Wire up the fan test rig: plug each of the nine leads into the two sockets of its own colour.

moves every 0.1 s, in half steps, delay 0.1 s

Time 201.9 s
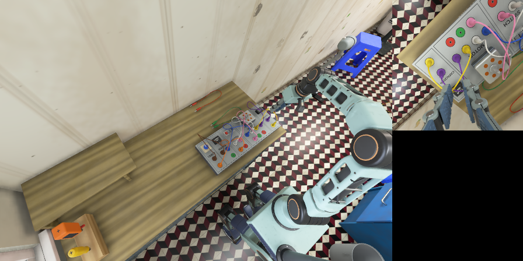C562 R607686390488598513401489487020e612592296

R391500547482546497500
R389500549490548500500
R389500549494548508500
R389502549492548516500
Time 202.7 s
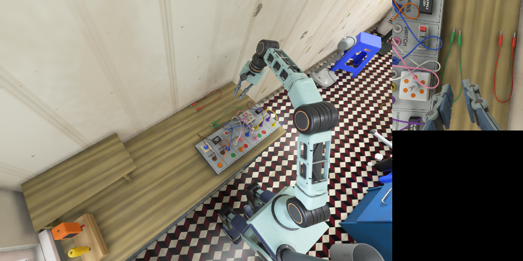C562 R560686410477597493419484556020e596614329

R419528542471538543500
R427538538469534541500
R441556534469530539500
R461568525471528535500
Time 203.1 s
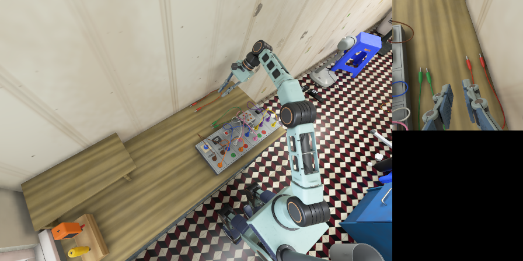C562 R544691418449585484441480578020e597633345

R475582519469528531500
R484594512467526527500
R486594508469522519500
R486572504478516511500
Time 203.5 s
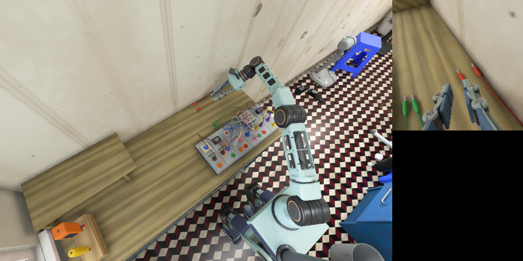C562 R535707422428565478463490592020e602651353

R490542500490510506500
R496516500
hold
hold
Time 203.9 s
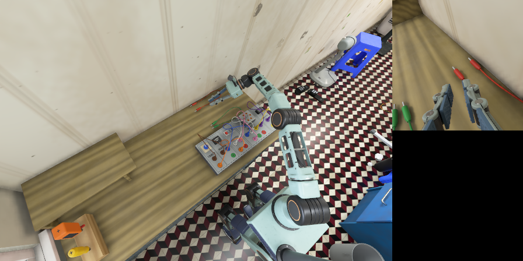C562 R533720423420556477473501596020e603659355

R498502500500500498508
R478510495502498496500
R456520491502496494500
R444526488502496492500
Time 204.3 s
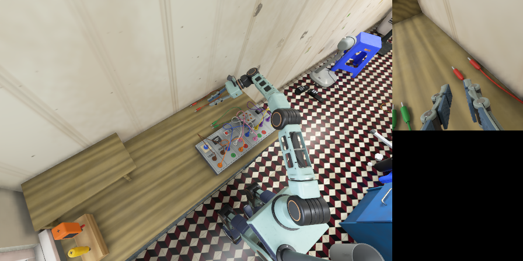C562 R531721423421557477472500596028e601659355

R444526488502496490500
R454524489504496492500
R462530491
R476528495502498498500
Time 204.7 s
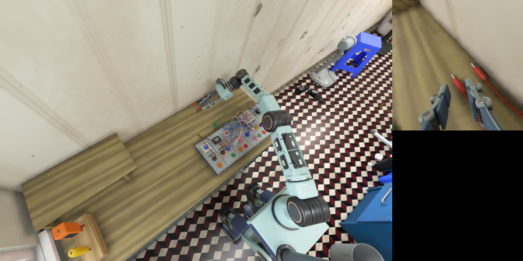C562 R519727420426563475469501595028e593663354

R486520498
R494510500
R498504500
hold
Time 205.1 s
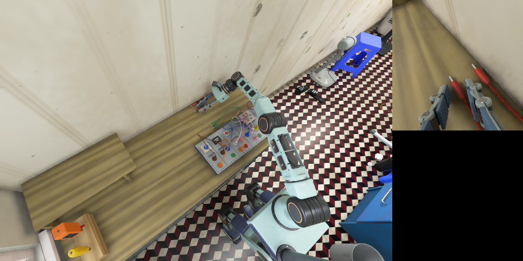C562 R516731419427563475468500595028e591667354

hold
R498504500500502500472
hold
hold
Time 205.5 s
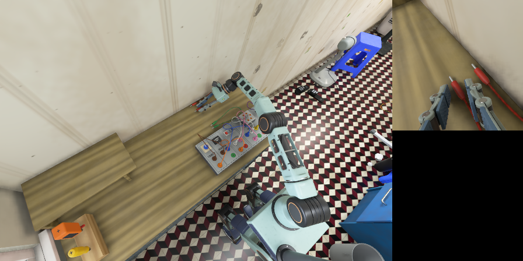C562 R516731419427563475469500595027e591666354

R500502502
hold
hold
hold
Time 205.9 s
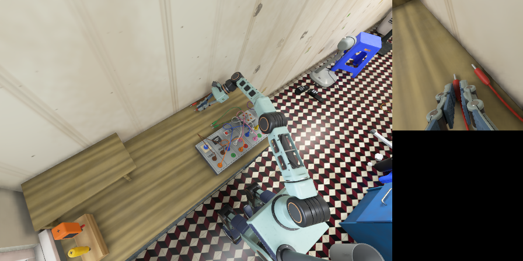C562 R516731419427563476469500595011e591665354

hold
R506486496502496500500
R514458486506492500500
R525432471518484499500
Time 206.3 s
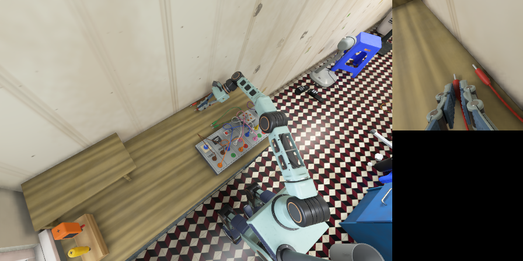C562 R517729418427564475467499594011e591664354

R541420453532470501500
R550420443540460501500
R554424440542456501500
R554422436542454501500
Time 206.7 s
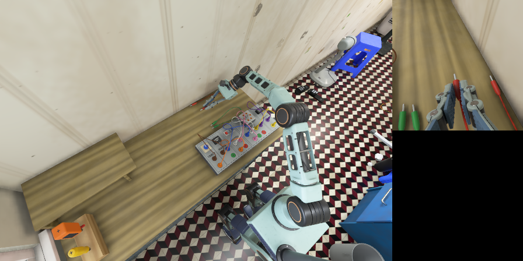C562 R524714410431568476451479585011e596638347

R554422436542454501500
R552424437542454501500
R554424436544454503500
R554424436542456503500
